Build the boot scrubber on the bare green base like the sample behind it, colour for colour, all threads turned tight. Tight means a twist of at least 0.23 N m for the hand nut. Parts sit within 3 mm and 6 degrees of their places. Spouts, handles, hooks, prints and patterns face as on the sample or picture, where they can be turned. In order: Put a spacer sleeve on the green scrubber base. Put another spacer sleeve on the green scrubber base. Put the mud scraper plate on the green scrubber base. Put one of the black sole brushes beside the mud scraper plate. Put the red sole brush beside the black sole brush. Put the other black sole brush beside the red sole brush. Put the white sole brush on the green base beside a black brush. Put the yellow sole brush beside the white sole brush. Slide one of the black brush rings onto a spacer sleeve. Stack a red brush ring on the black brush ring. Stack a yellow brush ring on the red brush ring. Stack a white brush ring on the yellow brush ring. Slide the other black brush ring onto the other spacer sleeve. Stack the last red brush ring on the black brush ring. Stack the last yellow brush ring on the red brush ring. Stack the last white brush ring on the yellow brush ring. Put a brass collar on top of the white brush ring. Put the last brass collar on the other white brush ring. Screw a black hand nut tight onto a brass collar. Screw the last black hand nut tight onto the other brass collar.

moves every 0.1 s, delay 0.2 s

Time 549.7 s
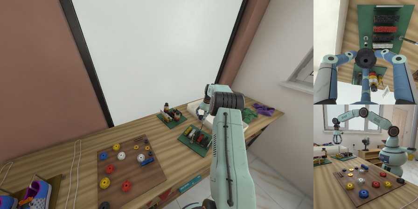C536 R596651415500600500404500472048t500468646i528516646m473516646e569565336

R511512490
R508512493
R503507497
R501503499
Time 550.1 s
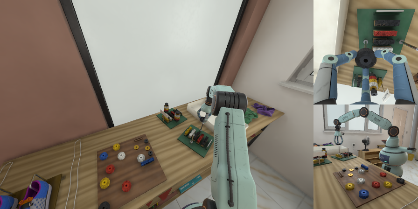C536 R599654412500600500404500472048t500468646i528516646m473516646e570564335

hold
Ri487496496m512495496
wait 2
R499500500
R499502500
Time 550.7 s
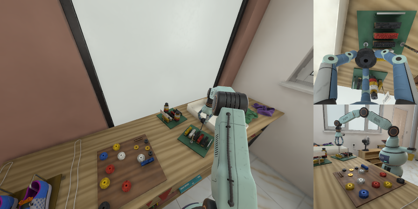C536 R600656411500600500404500472048t500468646i528516646m473516646e571564335

R500506500
R500511500
R500520499
R500530499
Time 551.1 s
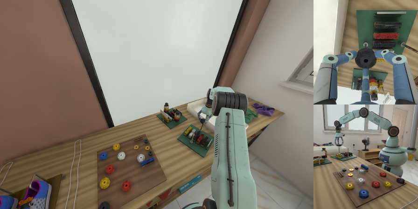C536 R600658411500600500404500472048t500468646i528516646m473516646e571565335

R500540500
R500545500
R500537500
R500526500
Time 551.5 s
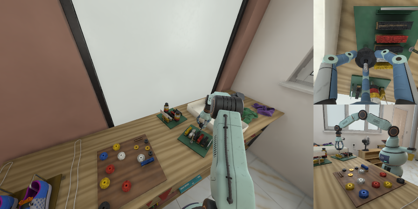C536 R600673411500600500404500472048t500468646i528516646m473516646e572570338

R499514500
hold
hold
hold
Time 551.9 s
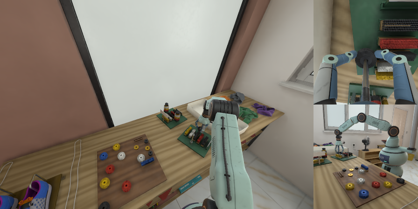C536 R600682411500600500404500472048t500468646i528516646m473516646e573577341

R500499500t500503499i494497498m507497498
Rt500499500i499500500m501500500
R500499500t500498500i502501500m498501500
R500497500t500497500i503502500m497502500
R500488500m498501500
R500476500i501501500m498501500
R500462500t500499500i501501500
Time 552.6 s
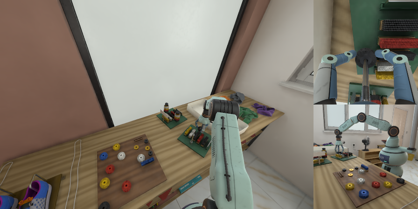C536 R600681411500600500404500472052t500466646i530517646m471517646e572577340

R500452499
R496448497t500499500
R491447494
R480453486m499500500
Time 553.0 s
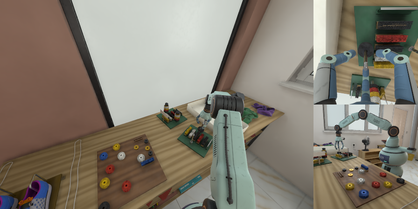C536 R600666411500600500404500472056t500464646i531518646m469518646e571568337

R470462479
R462478474
R458492470
R457503469
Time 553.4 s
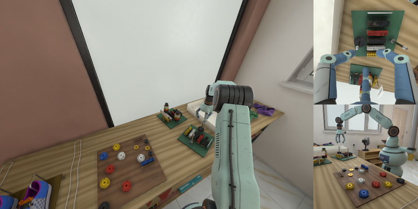C536 R592646405501600500404501472057t500464646i531519646m468518646e565552329

R456508469
R456511469
R456511469
R456511469
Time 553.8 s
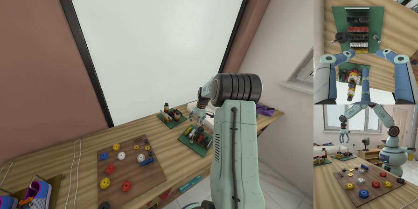C536 R573646391501600500404501472057t500464646i531519646m468518646e555540319

R455511468
R457511469
R457511470
R457511469
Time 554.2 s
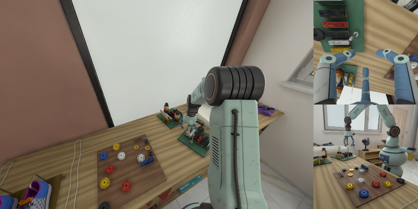C536 R553651378501600500404501472057t500464646i531519646m468518646e546533312

R457511469
R457510470
R457511470
R456511469
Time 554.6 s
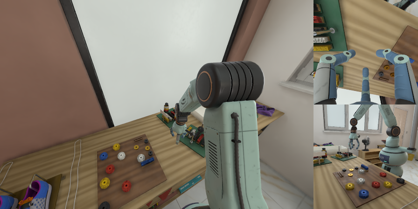C536 R534656364500600500404500472057t500464646i531519646m468518646e538530306

R456511468
R456511469
R456511469
R456511469
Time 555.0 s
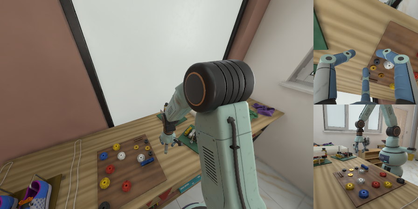C536 R515661351500600500404500472057t500464646i531519646m468518646e530528302

R457511470500500500500
R456512469
R455512468
R457511469
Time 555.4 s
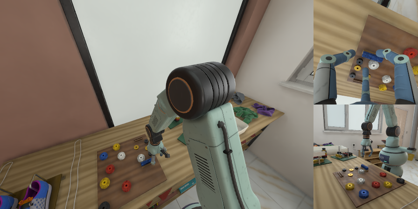C536 R496666337501600500404501472057t500464646i531519646m468518646e520529299

R456512469
R455512469
R456512470
R459512472
